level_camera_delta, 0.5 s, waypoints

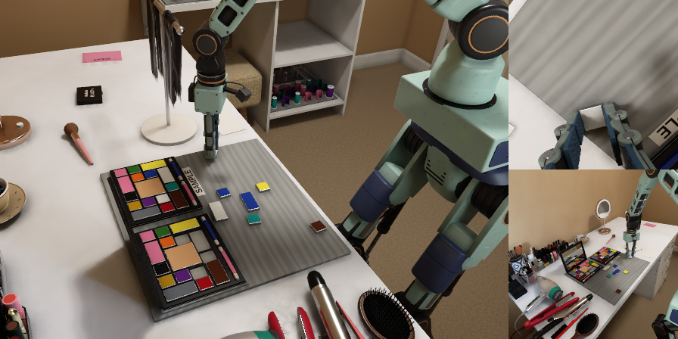R -70 699 998, 0 100 0, -12 0 -99, 27. Base. Camera 732, 3 61 79, 100 -5 0

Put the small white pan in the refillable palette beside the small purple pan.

R500469461500493499496 B500500500
